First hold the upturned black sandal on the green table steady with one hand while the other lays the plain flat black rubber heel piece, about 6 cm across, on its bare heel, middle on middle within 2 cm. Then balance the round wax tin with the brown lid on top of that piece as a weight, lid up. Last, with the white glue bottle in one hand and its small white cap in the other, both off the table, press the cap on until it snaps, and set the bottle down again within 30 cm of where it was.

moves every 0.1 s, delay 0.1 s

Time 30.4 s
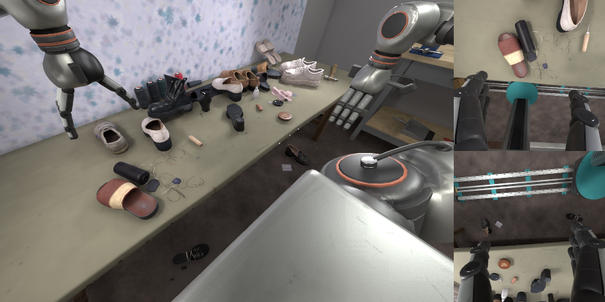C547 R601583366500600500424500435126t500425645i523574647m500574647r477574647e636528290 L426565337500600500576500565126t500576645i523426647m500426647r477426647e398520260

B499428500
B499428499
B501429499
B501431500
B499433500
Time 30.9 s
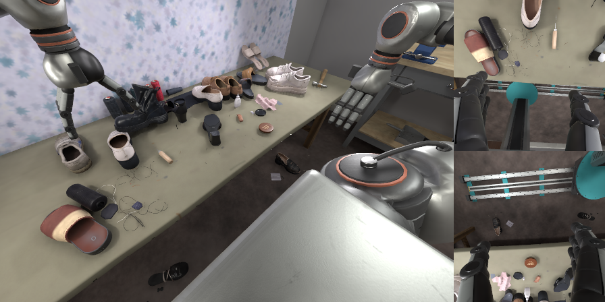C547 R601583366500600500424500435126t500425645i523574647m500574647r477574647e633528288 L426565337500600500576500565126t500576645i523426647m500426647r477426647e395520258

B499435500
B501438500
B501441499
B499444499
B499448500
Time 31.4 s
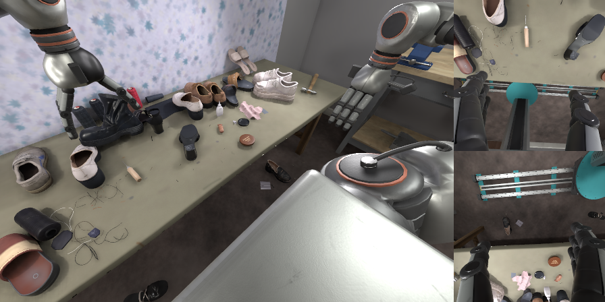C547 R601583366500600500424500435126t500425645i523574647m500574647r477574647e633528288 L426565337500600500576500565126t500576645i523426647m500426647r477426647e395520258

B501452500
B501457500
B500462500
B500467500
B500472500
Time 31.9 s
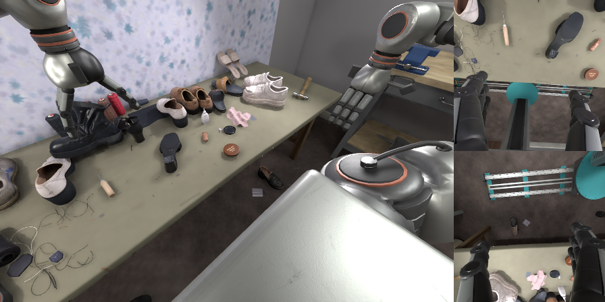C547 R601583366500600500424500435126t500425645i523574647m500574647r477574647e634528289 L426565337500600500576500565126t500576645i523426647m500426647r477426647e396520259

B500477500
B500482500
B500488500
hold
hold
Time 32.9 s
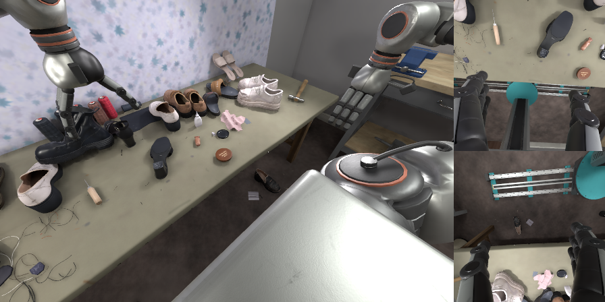C547 R601583366500600500424500435126t500425645i523574647m500574647r477574647e635528290 L426565337500600500576500565126t500576645i523426647m500426647r477426647e397520260

hold
R492501501500496500500t500503500i500497500m500497500r500497500 L497502497500495500500t500497500i500503500m500503500r500503500
R483503502500492500500t500509500i500495500m500495500r500495500 L494504494500490500500t500491500i500509500m500509500r500509500
R469505504500485500500t500505500 L488508490500482500500t500488500i500512500m500512500r500512500
R455507505500478500500t500503500i500496500m500496500r500496500 L483511485500473500500t500489500i500511500m500511500r500511500
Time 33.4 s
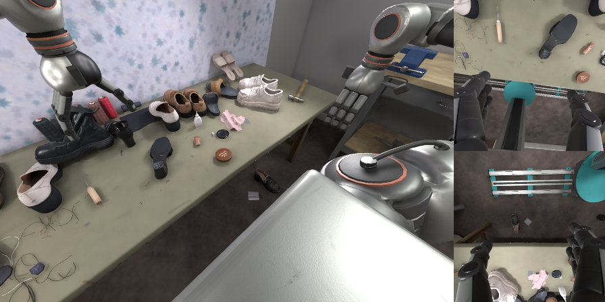C547 R590584367500600500437500422120t500431645i523569647m500569647r477569647e635529295 L422567334500600500560500580112t500566645i523436647m500436647r477436647e394520258

R446509506500474500500t500502500i500496500m500496500r500496500 L479514481500467500500t500492500i500511500m500511500r500511500
R441510506500472500500i500496500m500496500r500496500e489517546 L477515480500464500500t500493500i500511500m500511500r500511500
R440510507500471500500t500503500e485522551 L477515479500463499500t500494500i500511500m500511500r500511500
R440510507500471501500t500501500e479526554 L478515479500463499500t500494500i500511500m500511500r500511500
R440510507500471501500t500509502i500496501m500496501r500496501 L477515479499463500500t500493500i500511500m500511500r500511500
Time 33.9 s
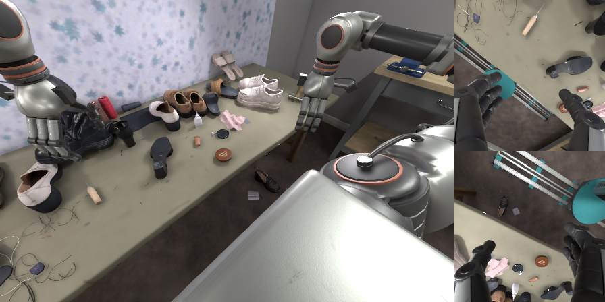C547 R561589370500600500481500402113t500434646i523564647m500564647r477564647e627539321 L411575323500600501501499600089t500558646i523451647m500451647r477451647e381521246

R439510507500471500500t500500499i500501500m500501500r500501500 L477515479499463500500t500492499i500510500m500510500r500510500
R439511506500471500500t500507501i500496500m500496500r500496500 L477515479500463500500t500491499i500504500m500504500r500504500
R440510507500471500500t500497498i500501499m500501499r500501499 L477515479500463500500t500490500i500503500m500503500r500503500e485499476
R440510507500471500500t500503500i500499500m500499500r500499500 L478514479500463499500t500490500e487499477
R440510506500471500500t500496499i500503500m500503500r500503500 L478514479500463499500t500496500i500505499m500505499r500505499e487501477
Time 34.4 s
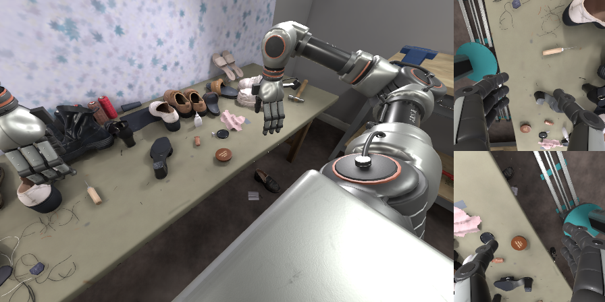C547 R528595374500600500537499407107t500437646i523562647m500562647r477562647e603560350 L399583312500600500435500576070t500546645i523459647m500459647r477459647e372521233

R440510506500471500500i500502500m500502500r500502500e445520532 L477515479499463500500t500501500i500501500m500501500r500501500e488502478
R439510506501471501500t500497499e447505527 L477515479499463500500t500497500e489501478
R439510506501471501500e447497523 L477515479500464500500t500492499i500503500m500503500r500503500
R440510507501471501500e446497519 L477515478500464500500t500499500i500499500m500499500r500499500
R441510507501471501500e446495515 L477515478500463500500t500497500i500501500m500501500r500501500
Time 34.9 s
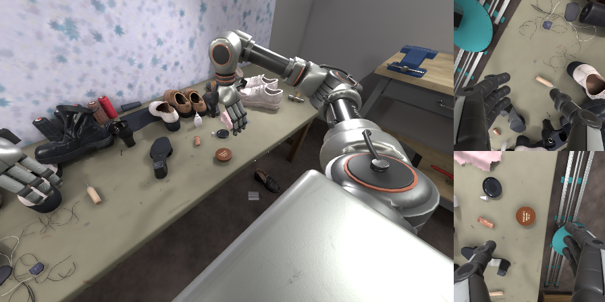C547 R494600378501600500581499442112t500435645i523564647m500564647r477564647e572565365 L386591300500600500401500515061t500541645i523462647m500462647r477462647e366522220

R440510507500471501500e447495511 L478515479500463500500t500501500i500498500m500498500r500498500
R441510507500472501500 L478515479500463500500
R440511507501472501500 L478515479500463500500
R440511507501471501500 L477515479500463500500
R441513508501472501500 L477515479500463500500
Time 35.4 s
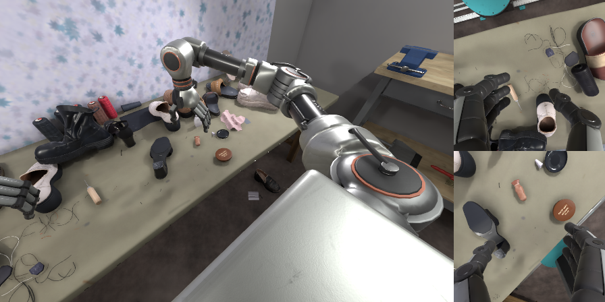C547 R460606381501600499600499495112t500434645i523564647m500564647r477564647e540564369 L373600288500600500416500446063t500542645i523460647m500460647r477460647e362524208

R443518507501476501500 L478515479500463500500
R446525507501481501500 L478515479500463500500e493511479
R453530507501490502500 L478515479500463500500e493514479
R462532505 L477517479500465500500e495511481
R475526504 L476521478500471500500e496511481
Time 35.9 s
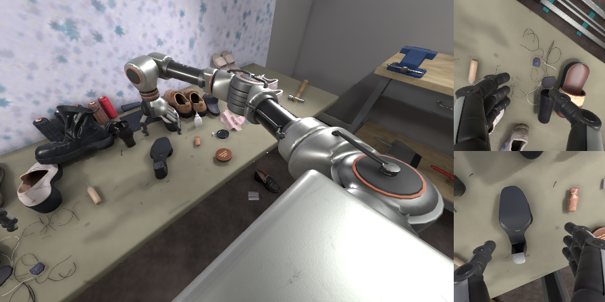C547 R432619384501600499597499524112t500434645i523564647m500564647r477564647e512567361 L361609277500600500471500404064t500542645i523460647m500460647r477460647e359530196

R486517504 L475526476500478500500
R494508503 L474530475500488500500e495522479
L475531476e495525480
L482524482
R501501501 L489515490
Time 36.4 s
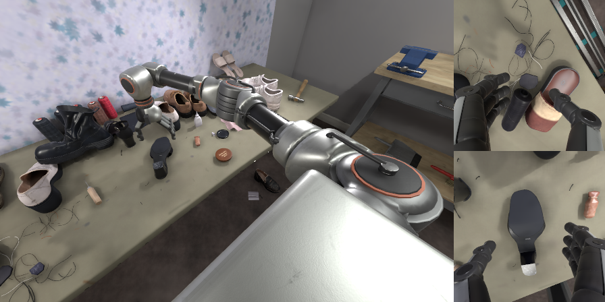C547 R428624385500600500597500523112t500434645i523564647m500564647r477564647e508568360 L347625264501600500492500400064t500542645i523460647m500460647r477460647e357540186

R501501501500500500500 L495507496
hold
hold
R498504501 L499504502t500498500i500502500m500502500r500502500
R496511503500499500500 L497510504t500496500
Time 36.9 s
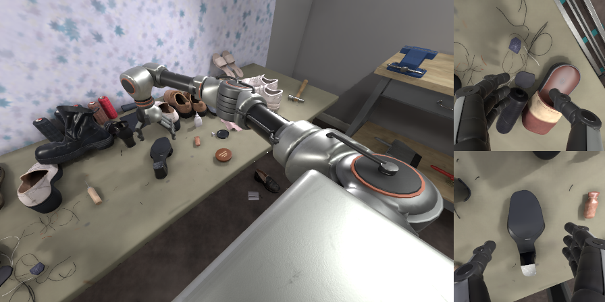C547 R428625386500600500597500523112t500434645i523564647m500564647r477564647e507568359 L346627264500600500491500400063t500542645i523461647m500461647r477461647e356542186

R494522506 L495520506500499500500t500498500
R492530507500499500500 L494529508t500496500i500502500m500502500r500502500
R494535505 L496534506500499500500t500499500i500501500m500501500r500501500
R497534503 L498534502t500501500
R499525501 L500526500t500501500
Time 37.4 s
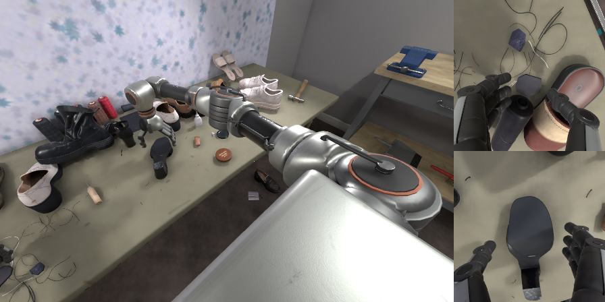C547 R425641388500600499597500524112t500434645i523564647m500564647r477564647e500574354 L344642266501600499493499400058t500539645i523463647m500463647r477463647e355549192

R500515500 L500517500
R500507500 L500511500r500499500
L500508500
R500500500
L500502499i500499500m500499500
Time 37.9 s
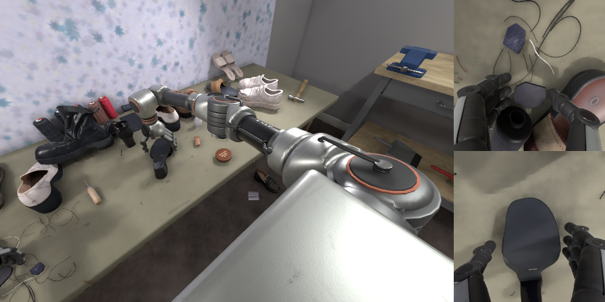C547 R425645388500600500597500524112t500434645i523564647m500564647r477564647e500576354 L344648267500600500493500400059t500539645i523463647m500463646r477462646e355551194

R500500500500499500500
hold
Lr500501500
Rt500504500i500498499m500498499r500498499 Lt500497500i500503500m500502500r500503500
Rt500510500i500493499m500493499r500493499 L499500499t500492500i500508500m500508500r500508500
Rt500513500i500489500m500489500r500489500 L499499499t500488500i500512500m500512500r500512500
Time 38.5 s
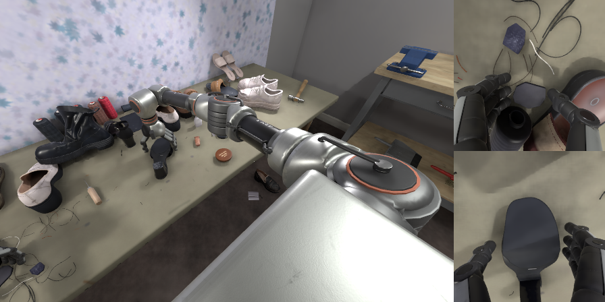C547 R425645388500600500597500525109t500436645i523563647m500563647r477563647e500576354 L344648267500600500493500400058t500538645i523463647m500463646r477462646e355551193

Rt500510500i500488500m500488500r500488500 L500499499t500488500i500512500m500512500r500499500
Rt500507500i500487500m500487500r500487500 L500499500i500512500m500512500r500496500
Rt500502500i500488500m500488500r500501500 Lt500502500i500512500m500498500
Rt500493500i500488500m500501500 Lt500497499i500500499m500502499r500505500
Rt500499500i500501500m500500501r500498500 Lt500493498i500499499m500504499r500509500
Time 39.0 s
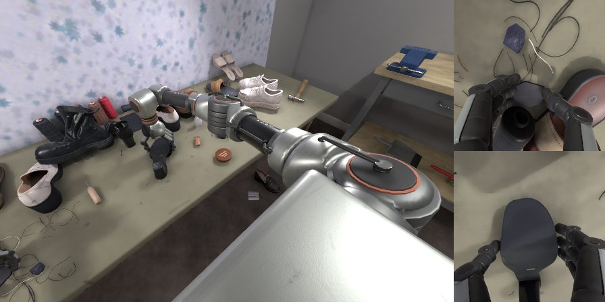C547 R425645388500600500597500525088t500444645i523546646m500549646r477554646e500576354 L344647266500600500493500400040t500530645i523480647m500472647r477463646e355551193

Rt500504501m500499500r500494500 Lt500489497i500499499m500506499r500510499
Rt500509501i500501500m500495500r500492500
Rr500494501 Lm500506499r500505499
Rt500511501i500494500m500492500r500490501
Rt500510500m500492500 L500500500
Ri500495500m500492500r500490500 L501497500
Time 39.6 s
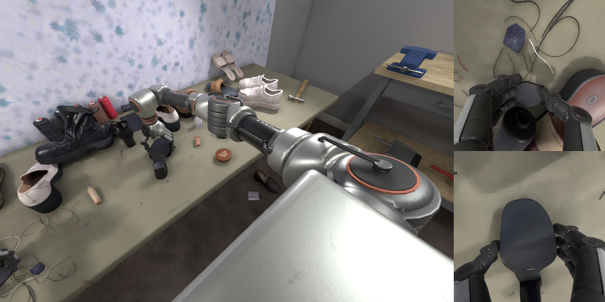C547 R425645388500600500597500525086t500444645i523544647m500548647r477552647e500576354 L344647266500600500493500400035t500525644i523479646m500473647r477471646e355551193

Rt500511500 L502492500
L503486500
L504480500
L506472500
L507466500
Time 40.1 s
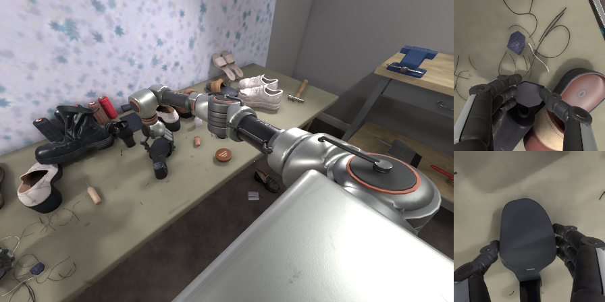C547 R425645388500600500597500525086t500444645i523543647m500548647r477552646e500576354 L347636266500600500493500400035t500525644i523479646m500473647r477471646e355547190

L506471499
L504481500
L502492500
L500498500
hold
